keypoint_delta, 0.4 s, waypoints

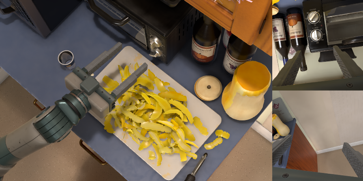R 175 835 -308, 48 48 73, 59 44 -68, 128. L -105 979 436, 67 21 72, -73 0 68, 78. Camera 1166, -9 94 33, 100 9 0

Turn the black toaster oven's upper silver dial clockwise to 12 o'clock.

R500500500 L498498499499499502504498495
